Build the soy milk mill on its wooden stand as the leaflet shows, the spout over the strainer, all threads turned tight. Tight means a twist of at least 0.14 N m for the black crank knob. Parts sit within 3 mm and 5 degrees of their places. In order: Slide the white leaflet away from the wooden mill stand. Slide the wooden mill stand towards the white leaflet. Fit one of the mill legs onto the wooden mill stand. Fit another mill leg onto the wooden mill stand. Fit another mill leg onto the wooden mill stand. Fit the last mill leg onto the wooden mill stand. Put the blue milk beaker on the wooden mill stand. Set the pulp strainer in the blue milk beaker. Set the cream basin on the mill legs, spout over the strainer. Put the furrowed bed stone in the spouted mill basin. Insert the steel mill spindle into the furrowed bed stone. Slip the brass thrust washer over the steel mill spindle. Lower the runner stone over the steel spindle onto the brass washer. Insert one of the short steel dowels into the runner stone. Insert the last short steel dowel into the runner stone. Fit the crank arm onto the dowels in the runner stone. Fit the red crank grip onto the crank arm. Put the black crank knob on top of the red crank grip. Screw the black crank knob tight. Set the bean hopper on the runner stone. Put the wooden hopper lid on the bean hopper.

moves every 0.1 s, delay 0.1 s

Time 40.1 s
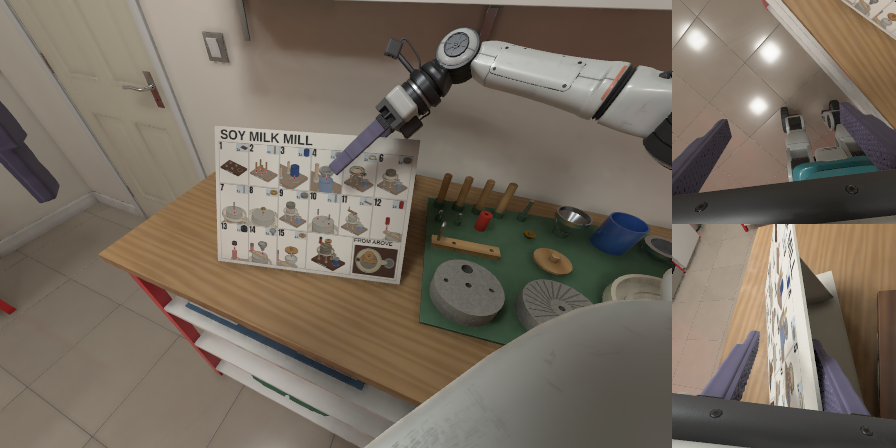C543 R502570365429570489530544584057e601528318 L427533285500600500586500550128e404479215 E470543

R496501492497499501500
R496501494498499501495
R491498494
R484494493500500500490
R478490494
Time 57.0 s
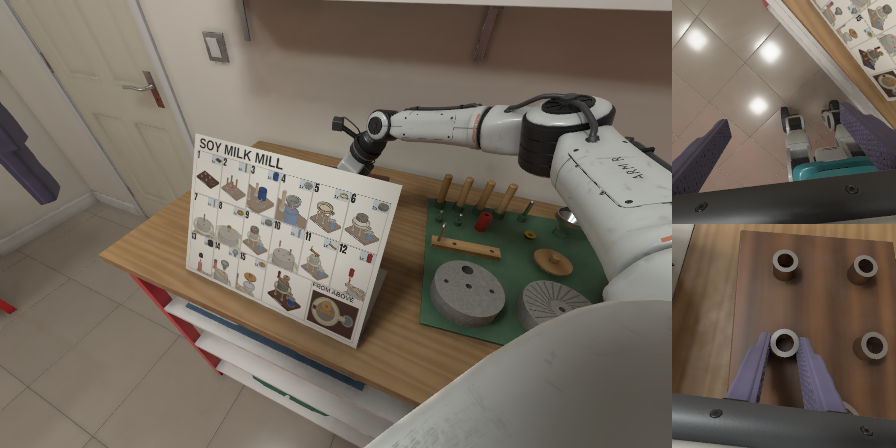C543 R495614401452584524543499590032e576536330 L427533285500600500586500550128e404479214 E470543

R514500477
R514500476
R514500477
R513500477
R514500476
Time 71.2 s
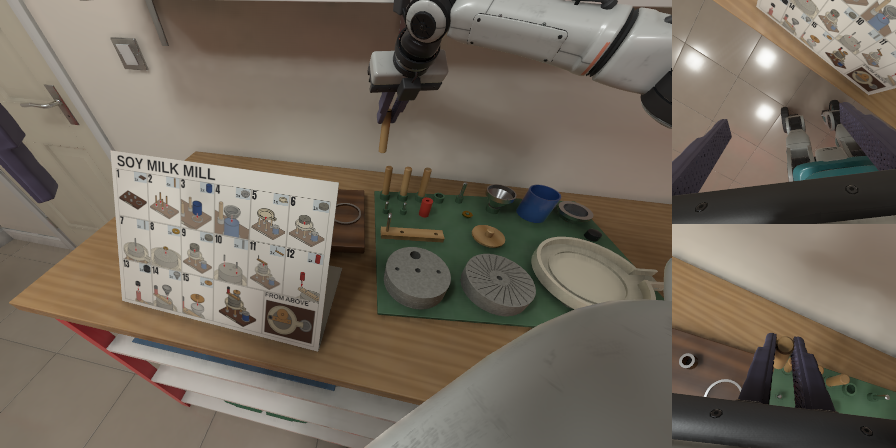C543 R527561405493579561599500513019e594517320 L427532285500600500586500550128e404479214 E470543

R447515498500490500500e470497513
R448517498500490500500e470500512
R448516498500490501500e470501511
R449516497500490501500
R448516497500491500500
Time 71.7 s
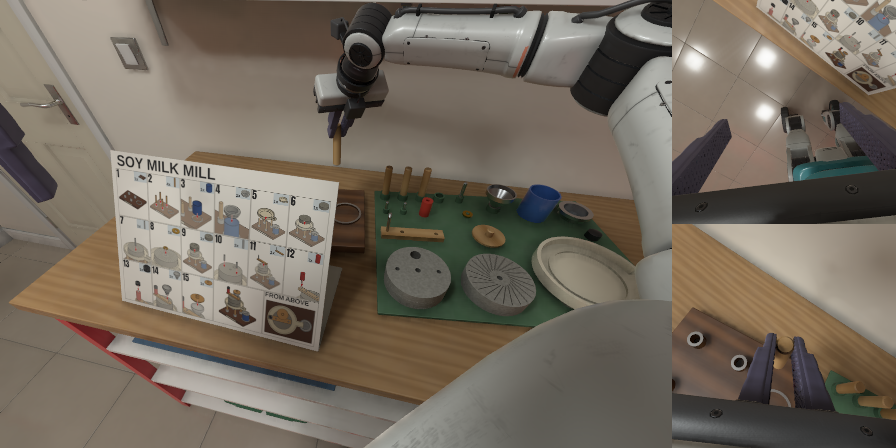C543 R498570404481579558595500531019e577516327 L427532285500600500586500550128e404479214 E470543

R448516498501491500500
R447516498501490500500
R449517497500490501500e463509505
R450517497500491501500e463509502
R453517498501491500500e463512501
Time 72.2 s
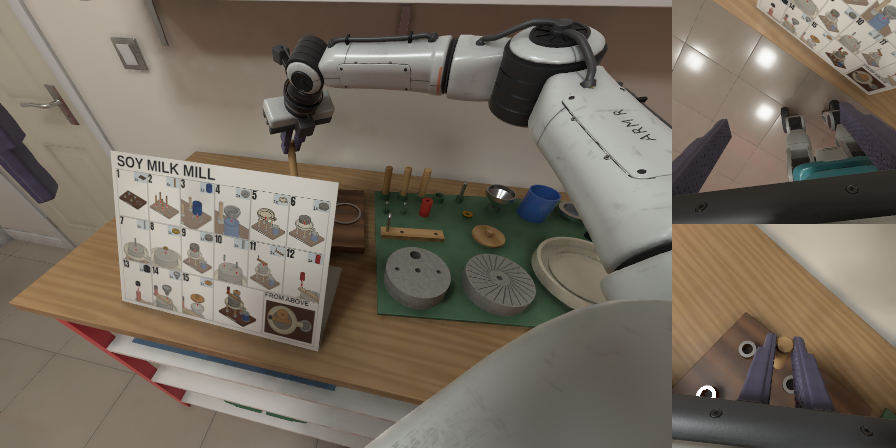C543 R467580402470579554588500548019e553521331 L427532285500600500586500550128e404479215 E470543

R464518498501493500500e471512500
R478518499501496501500
R491511500500498501500
hold
R500499500
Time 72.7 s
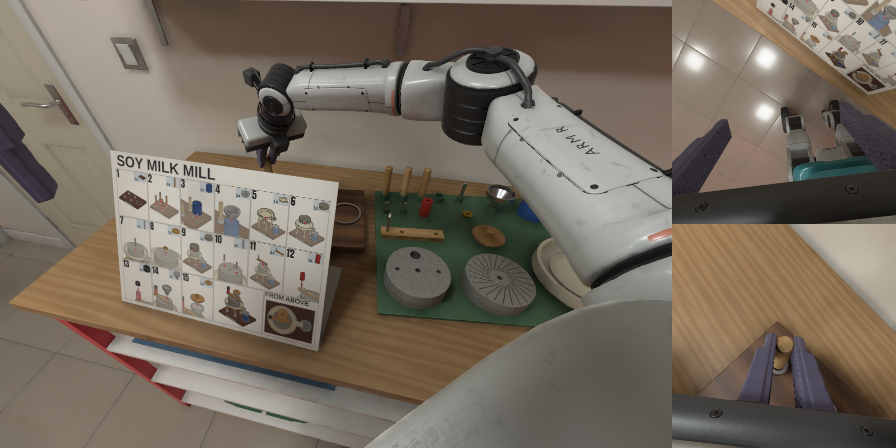C543 R455587402466579552584500555019e544525331 L427532285500600500586500550128e404479214 E470543

hold
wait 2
R500501501
R500504501
R500506500
R500506500501500500500
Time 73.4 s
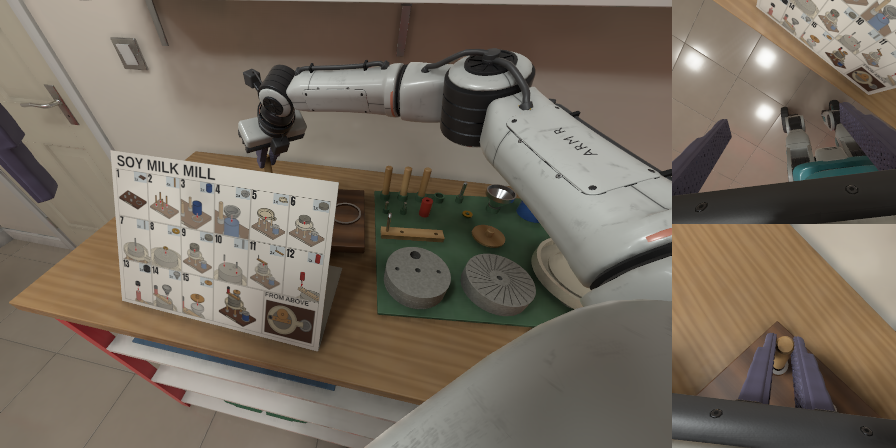C543 R455588402466579551584500555019e543526331 L427532285500600500586500550128e404479215 E470543

R501505501
R501506501
R500506500
R500506500
R500506500
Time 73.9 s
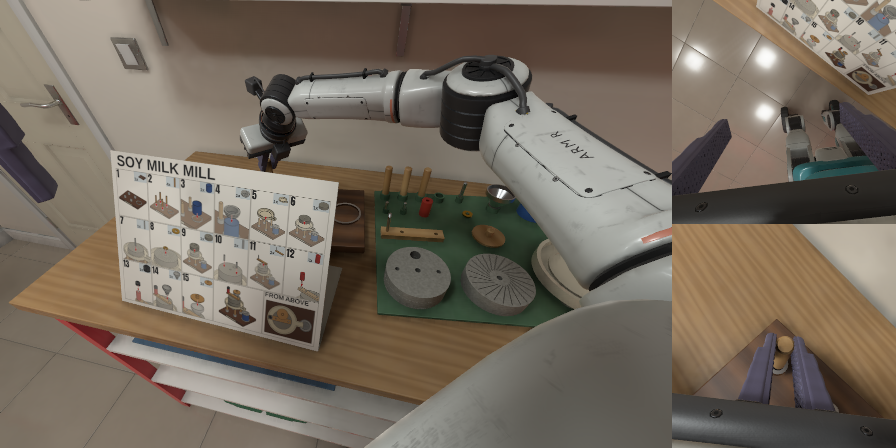C543 R455591402466578552584500555019e543527331 L427532285500600500586500550128e404479215 E470543

R500508500
R500510501
R500512501
R499500501
hold
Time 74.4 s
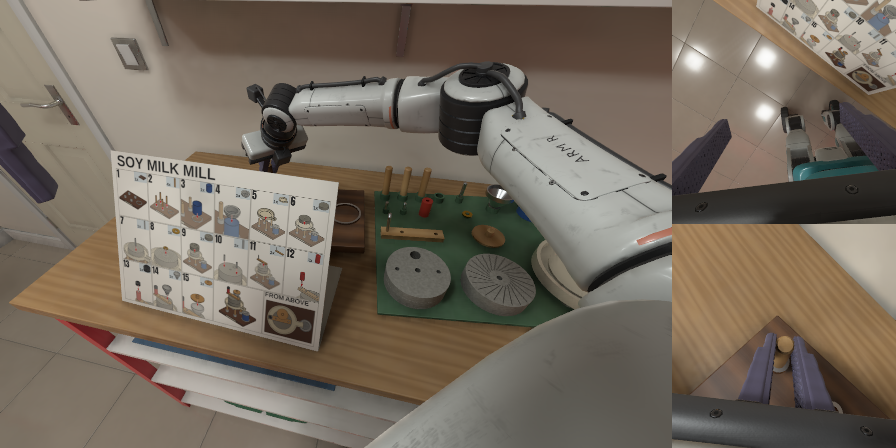C543 R456594402466579552584500555019e544529331 L427532285500600500586500550128e404479214 E470543

hold
hold
hold
R500500501
R500501501
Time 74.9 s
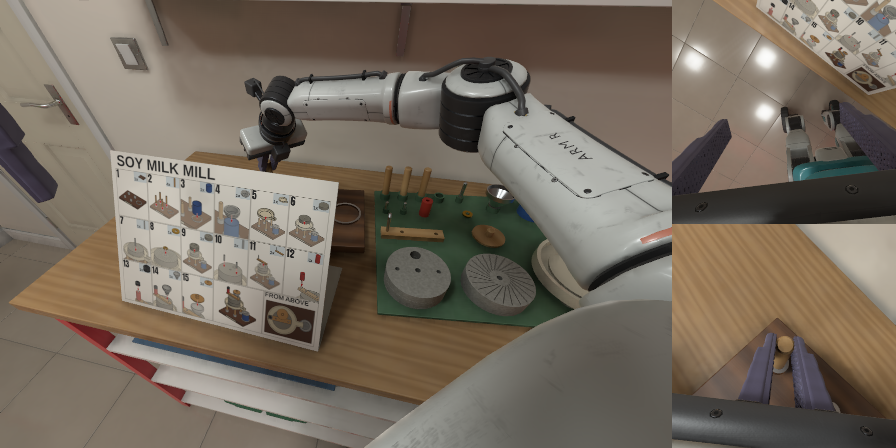C543 R455591402466579552584500555019e543528331 L427532285500600500586500550128e404479215 E470543

R500503501
R499505501
R499506501
R499506501
R500506501
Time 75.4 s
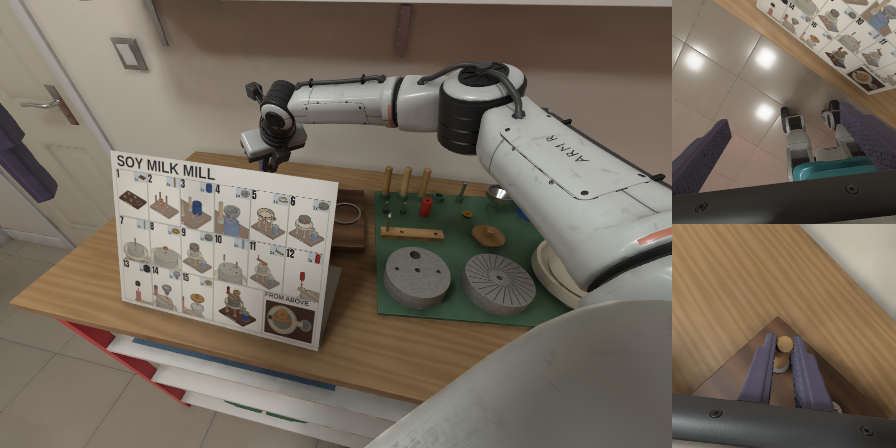C543 R455594402466579552584500555019e543529331 L427532285500600500586500550128e404479215 E470543

R500507501
R499507501
R499506501
R499504501
hold
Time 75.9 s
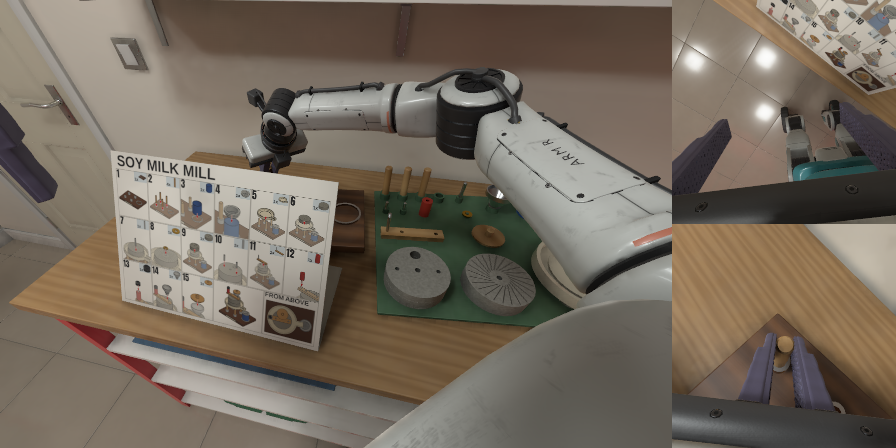C543 R455596402466578552584500555019e543530332 L427532285500600500586500550128e404479215 E470543

hold
R500501501
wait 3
R500500500
hold
hold
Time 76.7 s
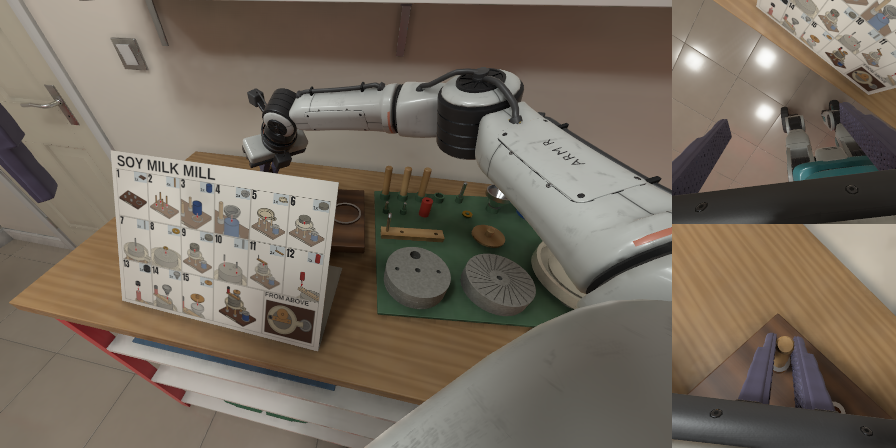C543 R455596402466578552584500555019e543530331 L427532285500600500586500550128e404479215 E470543

hold
R500500500500500500515
hold
hold
hold
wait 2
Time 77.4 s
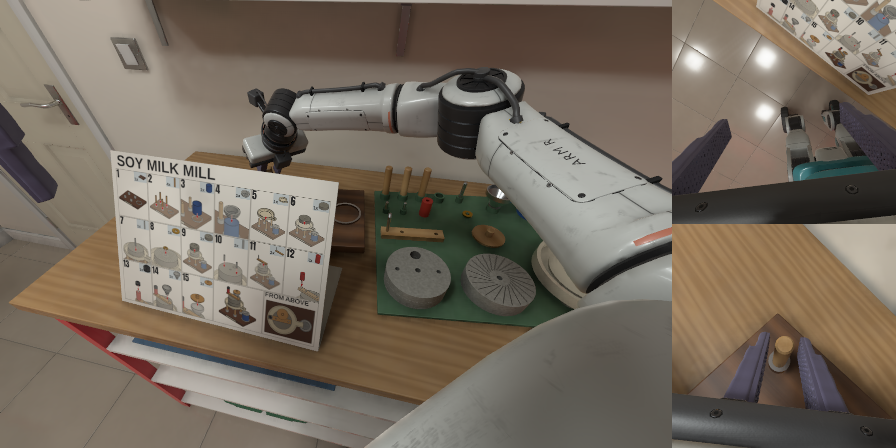C543 R456596402466578552584500555034e543530331 L427532285500600500586500550128e404479215 E470543

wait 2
R499488501
R501475501
R511467501500502500500
R524468501499504500500
R538477503499505500500e532485500
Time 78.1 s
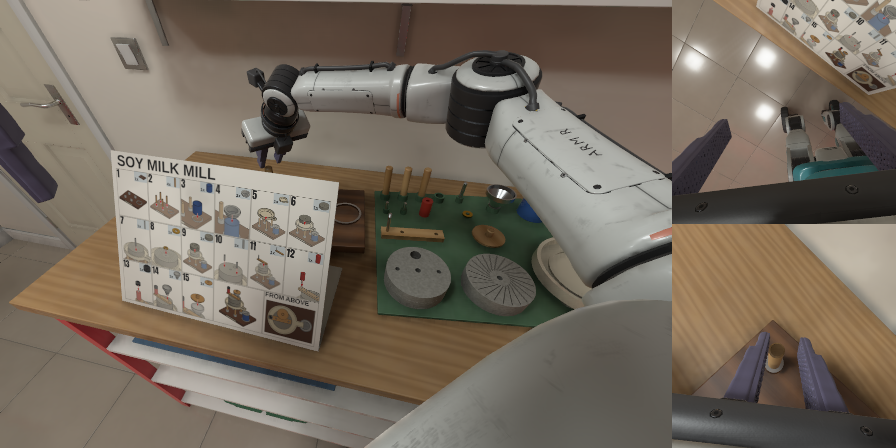C543 R461583403468578553585500552034e548525331 L427532285500600500586500550128e404479215 E470543

R549489503500507500500e541489499
R555498503500508500500e543494498
R555502503499508500503e542499496
R556504504499507500500e541500494
R555503504500507500500
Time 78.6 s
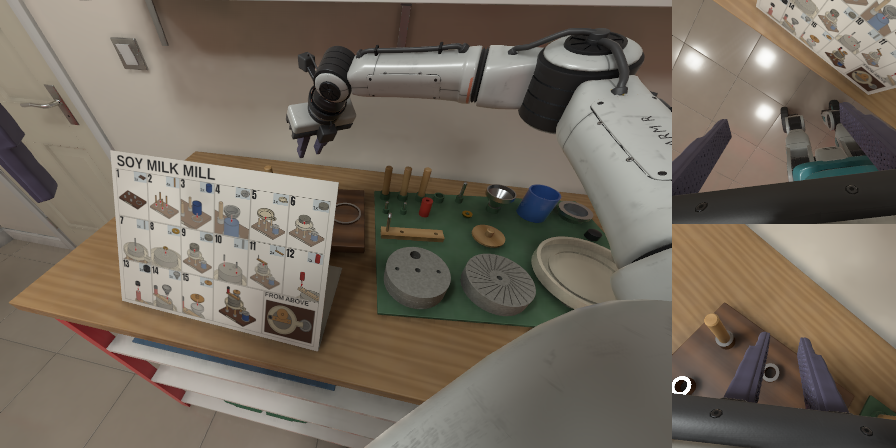C543 R489581404475578557591500540034e572522330 L427532285500600500586500550128e404479214 E470543

R555503503500508499500
R556503503499508499500
R555502503499508500500
R555502503500508500500e533504485
R556503503500508499500e532504483
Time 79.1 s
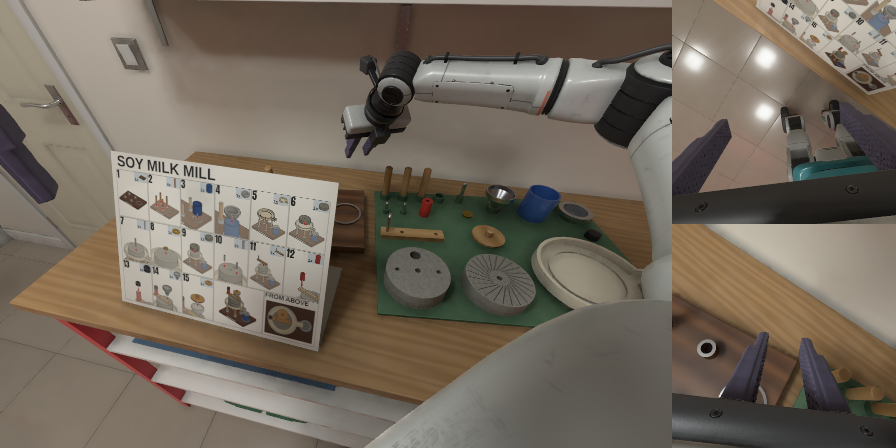C543 R516583406482579559596501528037e588524324 L427533285500600500586500550128e404479214 E470543

R555503503500508500500e530508483
R555503503499508500500e528508482
R555503503499508500500
R554503503500508499500
R552505503500507499500
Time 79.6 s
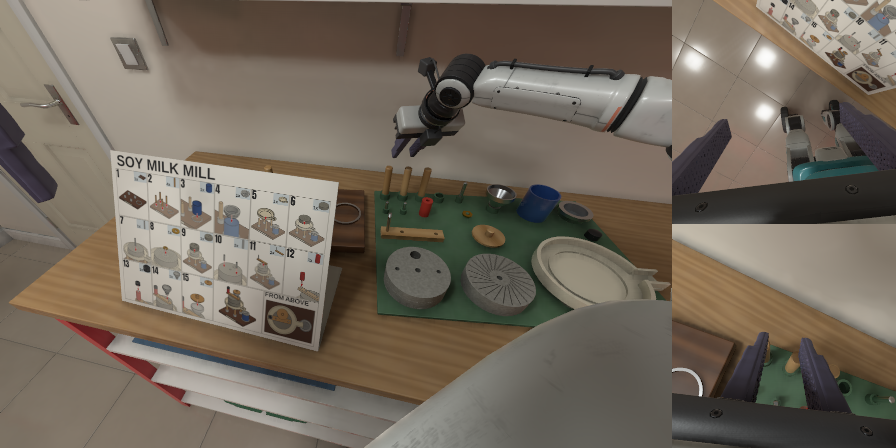C543 R550584408492579561599500512037e607529313 L427532285500600500586500550128e404479215 E470543

R540510502500506500500
R527513501500504500500
R513509501
hold
R500500500
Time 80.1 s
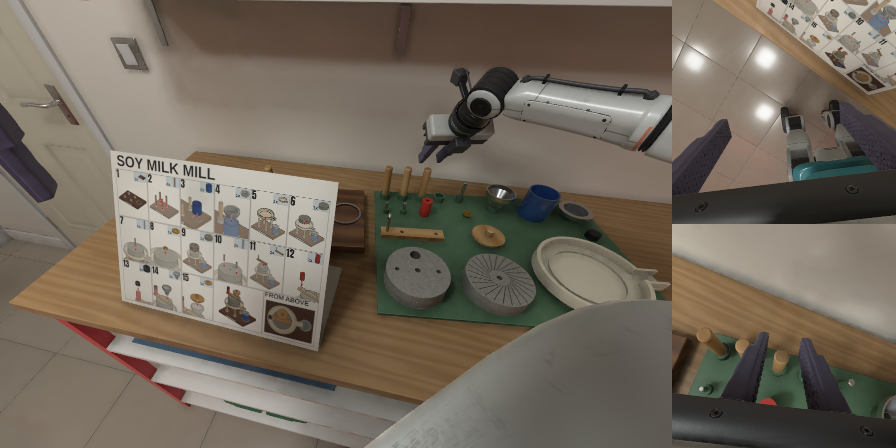C543 R563588409496579561600500506037e612532308 L427532285500600500586500550128e404479214 E470543

hold
R500502500
R500509500
R500517499
R500520499
R500519500
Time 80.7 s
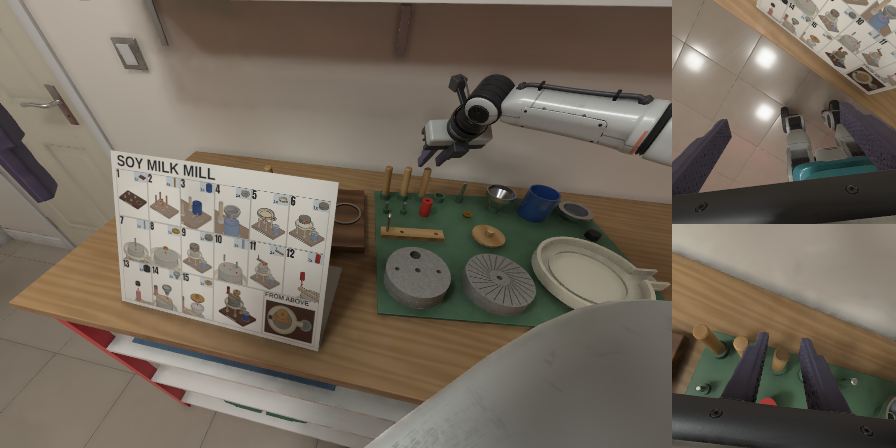C543 R563593408496579561600500506037e612533309 L427532285500600500586500550128e404479215 E470543

R500518500
R500516500
R500509500
R499503500
hold
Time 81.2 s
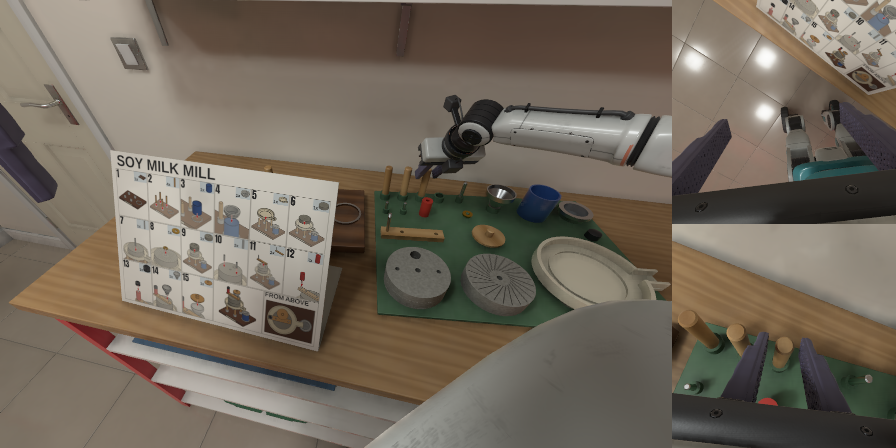C543 R563601408496579561600500506037e611534309 L427532285500600500586500550128e404479214 E470543

R500500500500500500463
hold
hold
hold
hold
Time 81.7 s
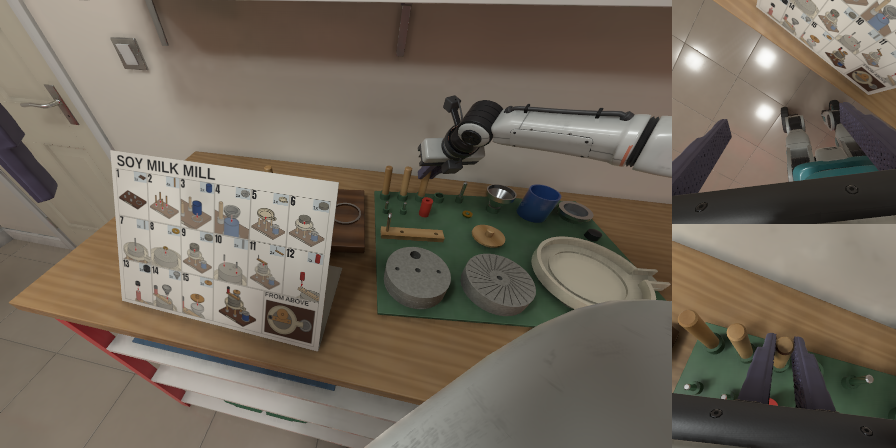C543 R563601409496579561600500506019e611534309 L427532285500600500586500550128e404479215 E470543

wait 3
R500486500
R499472500
R497459499500499500500
R494452499500498500500e499488499
R487450499500497500500e495486504
